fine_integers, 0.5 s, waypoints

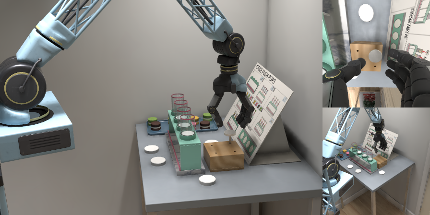R 754 20 152, 3 -1 -100, 96 -27 3, 54, tips 0 -39 176, 30 37 178, 0 38 179, -30 37 178. Base. Camera -34 -1367 761, 34 88 -33, 93 -37 -4
75421,1956,15192,24854,18811,303,5350,0,-3924,17582,3034,3744,17820,0,3756,17854,-3034,3737,17807,0,0,0

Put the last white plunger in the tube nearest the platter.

75401,2091,11365,24853,18804,306,4017,0,-3286,17584,3034,3078,17820,0,2921,17854,-3034,3072,17808,15,2,1
